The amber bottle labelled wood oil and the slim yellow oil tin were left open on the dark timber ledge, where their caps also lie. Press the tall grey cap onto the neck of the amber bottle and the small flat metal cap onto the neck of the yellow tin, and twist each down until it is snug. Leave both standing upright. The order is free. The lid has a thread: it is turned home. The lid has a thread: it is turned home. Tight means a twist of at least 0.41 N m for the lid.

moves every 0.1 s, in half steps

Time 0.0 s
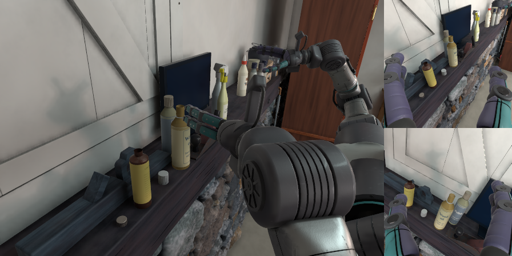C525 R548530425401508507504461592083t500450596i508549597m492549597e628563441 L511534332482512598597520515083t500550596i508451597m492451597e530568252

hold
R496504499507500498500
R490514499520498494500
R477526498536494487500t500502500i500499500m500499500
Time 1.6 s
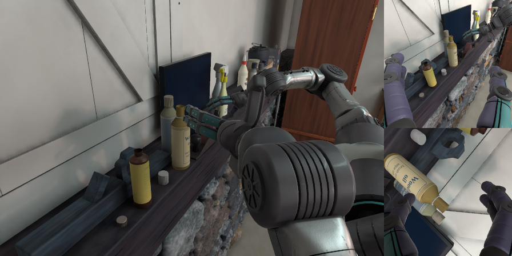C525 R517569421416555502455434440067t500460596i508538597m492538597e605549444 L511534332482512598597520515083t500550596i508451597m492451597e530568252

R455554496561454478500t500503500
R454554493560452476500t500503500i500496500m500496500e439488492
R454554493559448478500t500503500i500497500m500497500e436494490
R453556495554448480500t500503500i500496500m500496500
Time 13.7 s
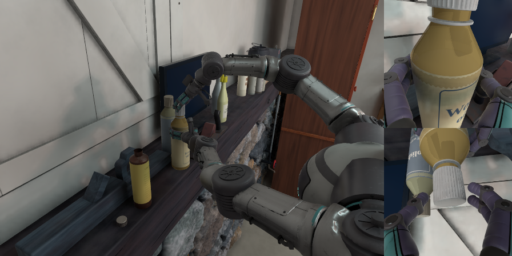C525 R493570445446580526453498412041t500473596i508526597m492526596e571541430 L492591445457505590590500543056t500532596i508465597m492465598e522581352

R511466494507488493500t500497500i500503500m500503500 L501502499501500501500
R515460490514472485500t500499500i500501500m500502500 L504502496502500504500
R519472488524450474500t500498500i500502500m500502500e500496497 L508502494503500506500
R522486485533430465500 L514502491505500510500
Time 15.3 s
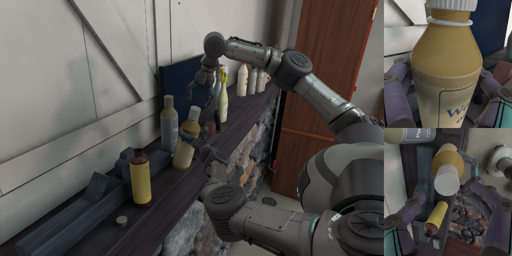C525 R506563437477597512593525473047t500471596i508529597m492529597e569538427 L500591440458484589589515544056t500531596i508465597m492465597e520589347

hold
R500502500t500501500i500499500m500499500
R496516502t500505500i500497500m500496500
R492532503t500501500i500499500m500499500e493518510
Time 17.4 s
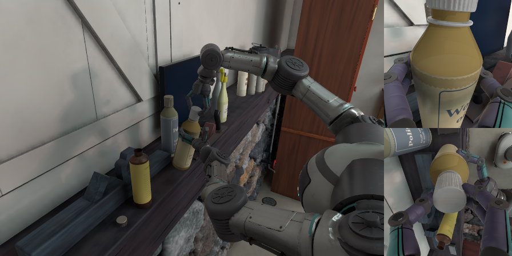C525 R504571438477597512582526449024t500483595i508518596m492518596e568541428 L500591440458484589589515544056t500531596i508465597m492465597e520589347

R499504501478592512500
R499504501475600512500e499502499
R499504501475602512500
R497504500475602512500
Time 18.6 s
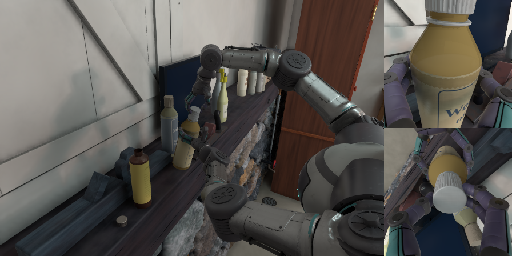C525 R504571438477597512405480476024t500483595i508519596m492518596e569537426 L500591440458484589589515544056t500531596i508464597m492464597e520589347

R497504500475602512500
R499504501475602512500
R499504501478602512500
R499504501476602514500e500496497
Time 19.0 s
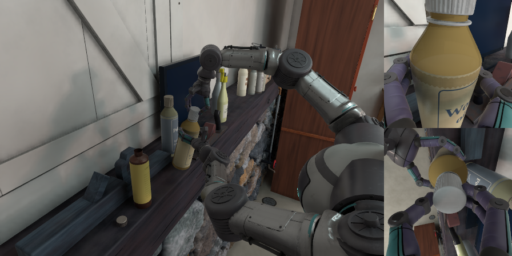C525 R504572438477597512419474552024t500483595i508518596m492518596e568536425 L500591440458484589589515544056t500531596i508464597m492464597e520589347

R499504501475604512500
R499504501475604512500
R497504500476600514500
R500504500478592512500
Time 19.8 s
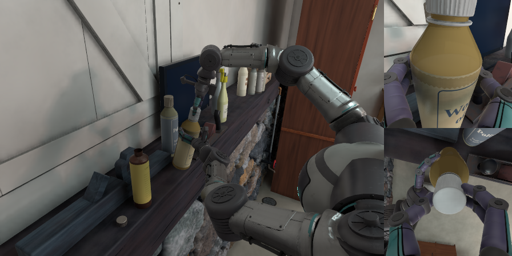C525 R504572438477596512521493598024t500483595i508518596m492519596e568534423 L500591440459484590589515543056t500531596i508464597m492464597e520589347

R499504501497510500500
hold
hold
R501504501496516502500
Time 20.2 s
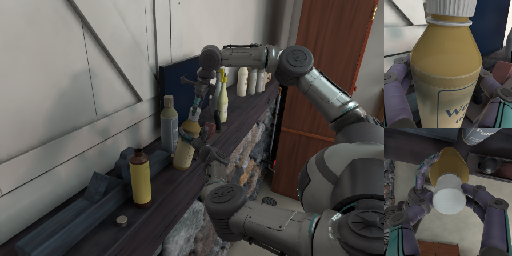C525 R504572438477597512523494597024t500483595i508518596m492519596e568534423 L500591440459484590589515543056t500531596i508464597m492464597e520589347

R501504501494526503500
R501504501496520502500
R500504500
L499500499500498500500
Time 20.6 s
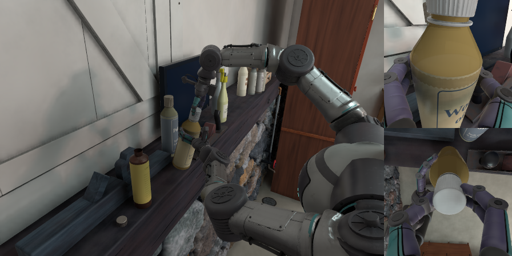C525 R504572438477597513533496594024t500483595i508517596m492519596e568533422 L501591440459485590589515543056t500531596i508464597m492464597e519589347

hold
R499504501499506501500
R501504501496514502500
R503506500493522502500
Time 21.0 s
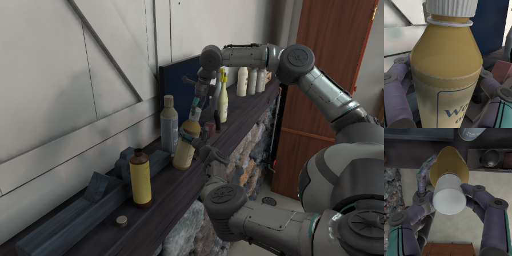C525 R504572438477597512538497592024t500483595i508517596m492519596e568533422 L501591440460485590589516543056t500531596i508465597m492465597e519589347

R501506501496518502500
hold
hold
Rt500522490i500483494m500481493 Lt500467491i500526496m500526496
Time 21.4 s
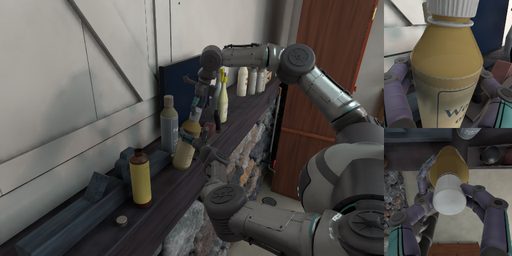C525 R504572438477596513542498591024t500483595i508517596m492519596e569533422 L501591440460485590589516543056t500532596i508465597m492465598e519589347

Rt500508498i500494499m500493499
R500504500t500499500i500500501m500500501
Ri500501500m500501500
Ri500501500
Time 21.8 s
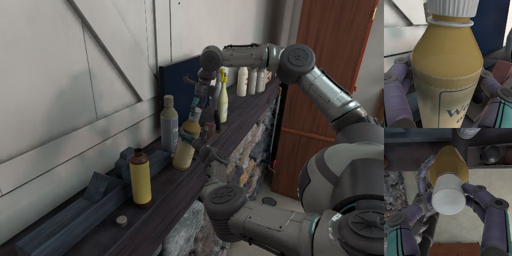C525 R504572438477597513543498590028t500480595i508519597m492520597e569533422 L500591440459485590589515543056t500532596i508465597m492465597e519589347

Rt500500499m500501500
Rt500498500i500502500m500503500
Rt500494500i500506500m500505500
Rt500493501i500507500
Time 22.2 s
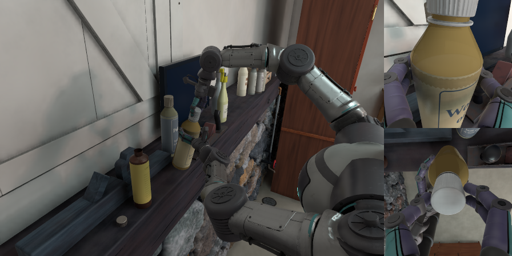C525 R504572438477597513544499590035t500477595i508523596m492523596e569533422 L500591440458484590589515544056t500532596i508465597m492465597e519589347

Rt500495501i500505500
Ri500502500
hold
R500498500i500501500m500502500
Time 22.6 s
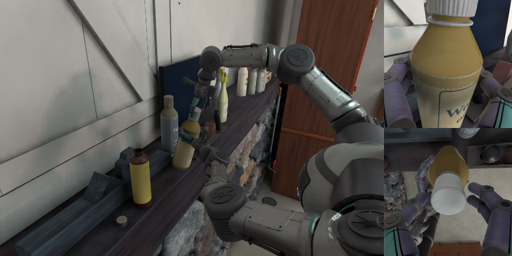C525 R504572438477597513544499590041t500473596i508526596m492525596e569533422 L500591440459484590589515544056t500531596i508465597m492465597e520589347

R503488500
R507476495t500499500i500502500m500502500
R512462492500498506500t500497500i500503500m500503500 L496498502499500499500
R517454491500494511500t500498500i500502500m500502500 L492498503497500494500
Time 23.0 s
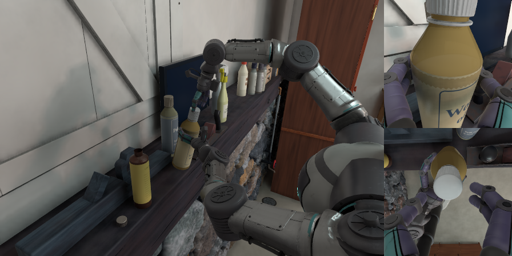C525 R506566437474596512543500590045t500471596i508528596m492528596e571530422 L500590441458486590589515543056t500532596i508465597m492465597e520589347

R521458492504486525500t500497500i500502500m500503500e562478522 L488498508494500489500
R524470492509478541500i500502500 L481500512491500483500
R526480489512472552500t500499500 L476500514489500482500
R526488489513472556500 L478502512489500482500
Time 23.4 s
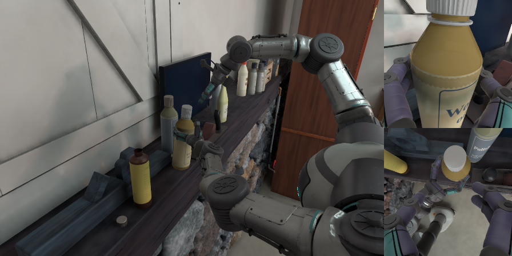C525 R511560435443581511525504597049t500470596i508530596m492530596e588526428 L495590443457497590590506543056t500531596i508465597m492465597e520585349

R526490489513472556500 L481504509491500483500
R522492488515476552500e579528530 L485504508492500488500
R515494490513482539500 L489504506494500492500
R510496493508488527500 L494504503497500494500
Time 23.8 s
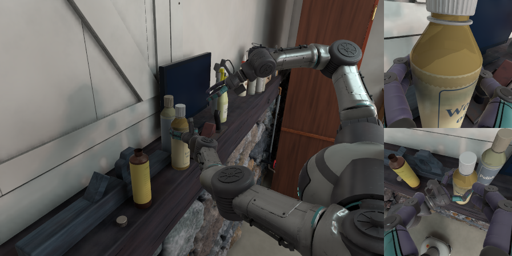C525 R515558433417556506508501600049t500470596i508530596m492530596e605531434 L492591445458505590591500542056t500531596i508464597m492464597e522582352

R506498497505494513500e516514509
L499502499
hold
hold
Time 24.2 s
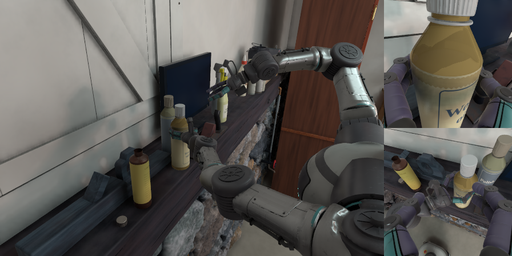C525 R515558433415553506507500600049t500470596i508530596m492530596e607533435 L492591445458505590591500542056t500531596i508464597m492465597e522581352

Lt500475495i500520498m500520498
Lt500491499i500507500m500507500
Lt500501500i500499500m500499500
hold
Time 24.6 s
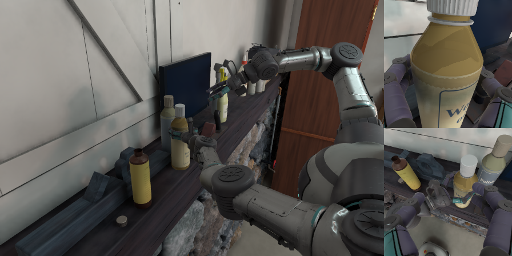C525 R515558433416553506507500600049t500470596i508530596m492530596e607533435 L492591445458505590591500542059t500533596i508463597m492463597e522581352

Li500499500m500499500
Lt500500501
Lt500502500i500497500m500497500
Lt500508499i500494500m500494500
Lt500509499i500494500m500494500
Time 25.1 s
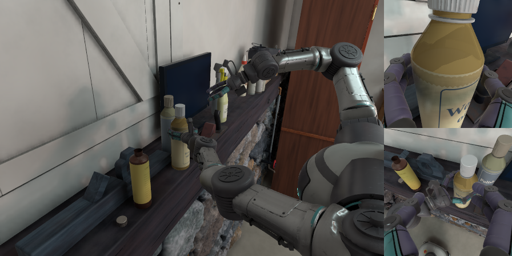C525 R515558433416553506507500600049t500470596i508530596m492530596e607533435 L492591445458505590591500543068t500538596i508459597m492459597e522581352

Lt500506500i500497500
L501498499m500499500
L504496490t500501501i500499500m500499500
L510494477t500501500
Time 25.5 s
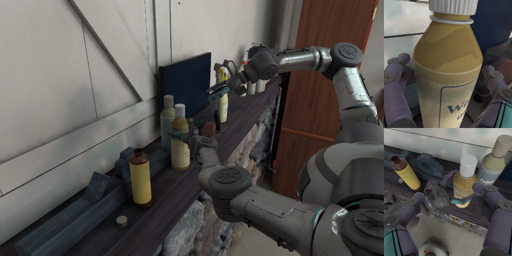C525 R515558433416553506507500600049t500470596i508530596m492530596e607533435 L493591443457505590590500543076t500543596i508456597m492456597e521581351

L520492458t500505500i500496500m500496500
L522488441499498499500t500503500i500498500m500498500
L516484427491494495500t500505500i500496500m500496500
L505482421484490491500t500504500e451476438
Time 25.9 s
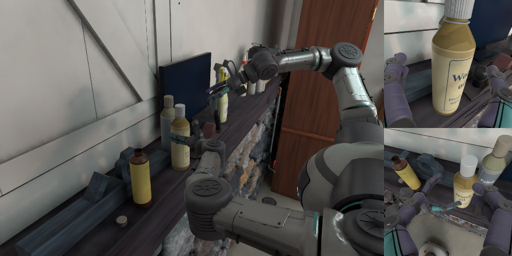C525 R515558433416553506507500600049t500470596i508530596m492530596e607533435 L496588430454510588589499546083t500548596i508452597m492452597e509579339

L491482418478486482500t500503500e458464439
L480484419476482473500t500499500i500501500m500501500
L477490427487480461500
L476494440502476448500
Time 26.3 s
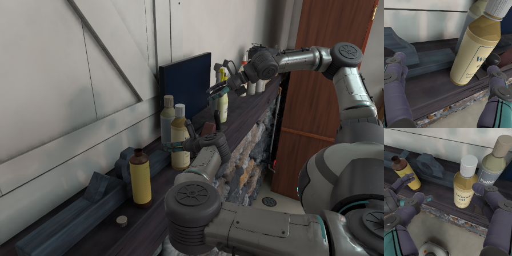C525 R515558433416553506507500600049t500470596i508530596m492530596e607533435 L492586413448532579580484558083t500548596i508452597m492452597e501572326

L478496450515472437500t500499500
L480500457521470433500t500493502i500506502m500506502
R499500499 L479502458523466434500t500499500i500501500m500501500
R495502493t500498500i500501500m500501500 L480500457524464435500t500497499i500504499m500504499
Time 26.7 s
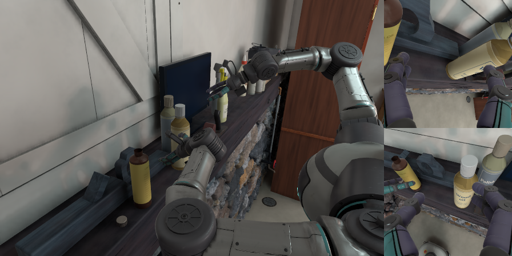C525 R515558433416553506507500600049t500470596i508530596m492530596e607533435 L487586403450546573544441568078t500545597i508455598m492455598e499574318

R485512481500494503500i500502500m500502500 L481502458524462435500t500498499i500502499m500502499e498522473
R472524466499488504500i500501500m500501500 L479502458523460437500t500497499i500503499m500503499e499524475
R457536449499484504500t500496500i500504500m500504500 L479500458522458438500t500497500i500503500m500504500e501522479
R448544435500480506500t500499500i500501500m500501500 L480500457522456438500t500495501i500505501m500505501e501516479
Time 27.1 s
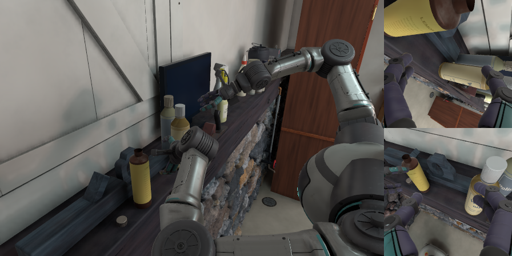C525 R507564424414551498497500600055t500466596i508532597m492532596e600531434 L483586393452557567489420560071t500541596i508459597m492459597e499579312

R445548427500476506500t500496500i500504500m500504500 L480502457522454441500t500501500i500501500m500501500
R443548426497476506500t500499500i500501500m500501500 L479502458520452443500t500498500i500503500m500503500
R443548429497478509500t500496500i500504500m500504500 L480502460520450443500t500498499i500503499m500503499
R445550433500480511500t500500499i500501500m500501500e430586525 L480500460519448444500t500496500i500504500m500504500
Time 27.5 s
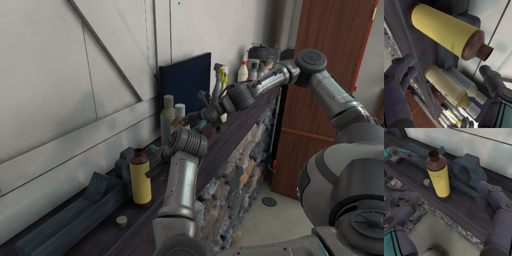C525 R495575407413546482479500598060t500464596i508535597m492535597e584537435 L479587384456567560437429532064t500539596i508463597m492463597e499581308

R451554447498486520500t500497500i500504500m500504500e440618529 L480502460518446446500t500497500i500504500m500504500e498496479
R459554462494494530500t500494500i500506500m500506500e457638526 L480500460516448450500t500497500i500505500m500504500e496486477
R474542481494500530500t500492500i500508500m500508500e478622515 L486500468514458461500m500504500e497484483
R487532488495502526500e493612505 L492500476509468473500t500497500e498486485
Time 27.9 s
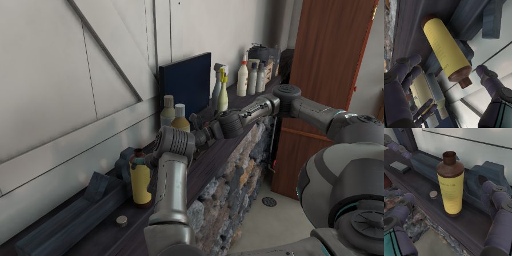C525 R487585400407528477476499597073t500458596i508541597m492541597e574563440 L475588376460574553411454498057t500535596i508468597m492467597e499579303

R491526492494502524500i500503500m500503500e501626493 L494500480506472479500t500497500
R490524493495504523500e506648473 L492500482506474479500t500495500i500506500m500505500
R490526502495506523500e511650453 L489500476509466473500t500486499i500512499m500512499
R492528503494506521500e513630439 L483502465513450463500t500499500i500501500m500501500e499486483
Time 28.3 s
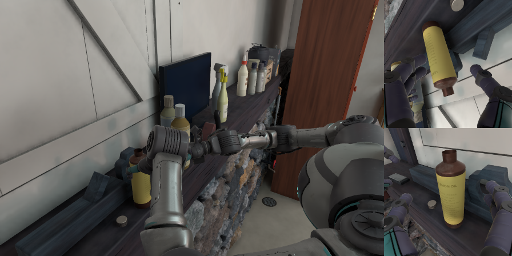C525 R485590399403510479479500598076t500456596i508543597m492543597e575593434 L473588371462579548408473472041t500527596i508475596m492475597e499579301

R496520504496506516500e511586447 L479506464513444460500t500499500i500499500m500499500
R500510503e506538473 L478512468510446463500t500502500i500497500m500498500
Re501510493 L475532485507458471500i500499500m500499500
L469554507505474483500
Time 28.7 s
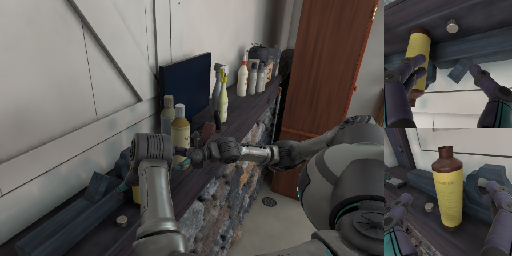C525 R484592399402505481481500598076t500456596i508543597m492543597e576605427 L467593366466585541421498439044t500528596i508473597m492472597e499578299

L465568523503488491500
L466574528
L473566527
L481548521
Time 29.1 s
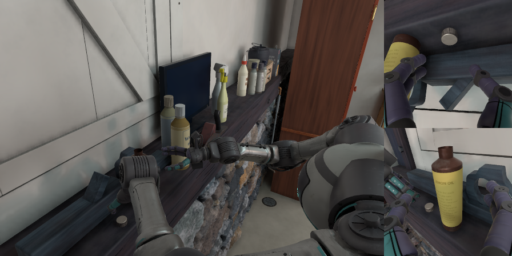C525 R484592399402505481481500598076t500456596i508543597m492543597e576604427 L460608371467585541422500437045t500528596i508472597m492472597e500584305

R500498500 L489526512
L496510504
hold
hold
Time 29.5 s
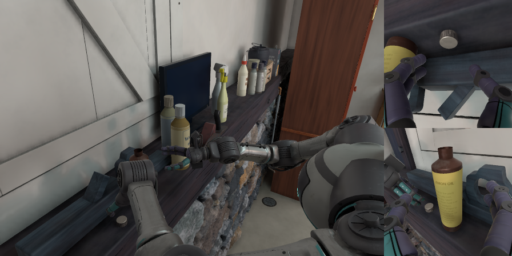C525 R484592399402505481481500598076t500456596i508543597m492543597e576604427 L459611372467585541422500437045t500528596i508472597m492472597e500585307

R490500496 L499508501
R477502495 L496518504t500499500i500501500m500501500
R459502492 L492532509
R443504488t500503500i500498500m500498500 L491542513t500498500i500502500m500502500
